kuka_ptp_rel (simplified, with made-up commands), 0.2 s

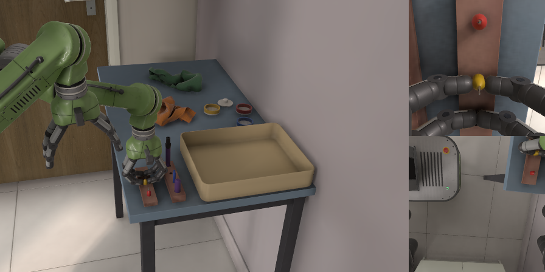R joints -19 -65 83 104 118 157 132, 300 -98 234, 7 12 -99, 100 4 7, 126, tips 18 -74 147, 18 74 147, -18 74 147, -18 -74 147. L joints -23 -12 64 32 31 -101 49, 468 38 11, 0 1 -100, -100 9 0, 8, tips 19 13 130, 18 -11 130, -18 -6 130, -18 7 130. Torso joints 805. Base. Camera 222 -947 789, 33 78 -53, 93 -36 5

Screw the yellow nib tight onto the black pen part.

L: PTP_REL {A1 -0.01, A2 -0.09, A3 0.14, A4 0.03, A5 0.05, A6 -0.10, A7 0.06}
L: GRIP(0.0)
L: SET_thumb({thumb_x 0.0, thumb_y -2.6, thumb_z -0.8})
L: SET_index({index_x 0.0, index_y 5.5, index_z -2.2})
L: SET_middle({middle_x 0.0, middle_y 5.0, middle_z -2.9})
L: SET_ring({ring_x 0.0, ring_y -5.1, ring_z -2.9})
